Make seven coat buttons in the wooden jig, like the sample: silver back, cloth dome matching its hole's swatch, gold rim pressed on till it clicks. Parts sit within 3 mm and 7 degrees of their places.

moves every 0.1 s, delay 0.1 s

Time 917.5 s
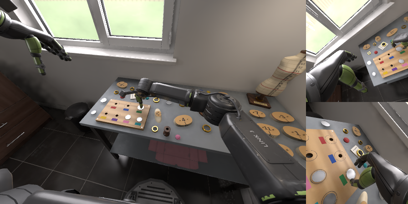C544 R481617366500600500468500595047t515516625i524578626m506577625r490540566l478539559e558564307 L410542344501600500488500401096t515512623i521394624m504394625r487393622l472396602e375542271 E507545

Rt500477499i494521499m500468460
Rt501479498i494518497m500479461
Ri496510497m501492474
Rm501499488
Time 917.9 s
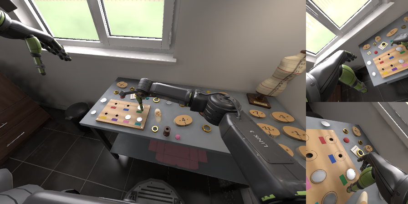C544 R481617366500600500468500595068t515491624i517603625m506544584r490540566l478539559e558564307 L410542344501600500488500401096t515512623i521394624m504394625r487393622l472396602e375542271 E507545

Rt500499499m501499494
Rm500500496
hold
hold
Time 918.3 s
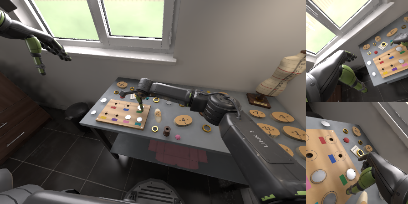C544 R481617366500600500468500595071t516488623i516605624m506544574r490540566l478539559e558564307 L410542344501600500488500401096t515512623i521394624m504394625r487393622l472396602e375542271 E507545

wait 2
R501489498500499500500t500513502i500488502
R505480495500498500500t500518498i500482497e505494501
R517481485500498500500t500517494i500484495
R529489473500498500500t500513487i500486484
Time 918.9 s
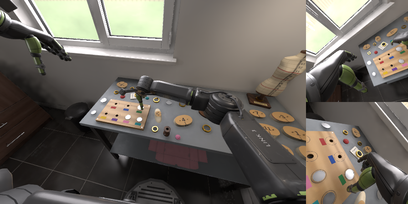C544 R481612366500600500467500594055t515499624i516593625m506544574r490540566l478539559e559563307 L410542343501600500488500401096t515512623i521394624m504394625r487393622l472396602e375542271 E507545

R537494467500497500500t500511486i500488486
R539497464500497500500t501512489i501490490
R540498464499497500500t500504497i500499500
R539499464499497500500t500501498i500499499
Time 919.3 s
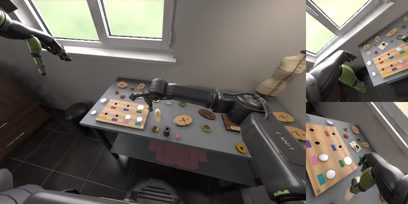C544 R496610353500600501464499593029t516516608i516576608m506544574r490540566l478539560e578562304 L410542344501600500488500401096t515512623i521394624m504394625r487393622l472396602e375542271 E507545

R539500464499497500500t500502499i500498499
R540500463499497499500t500507498i501493497m500500498r500500498l501500498
R540501463499497499500t500502499i500499499m500499500r500500501l501500500
R540502463499497500500t500503499i500496499m500500499r500500499l500500499
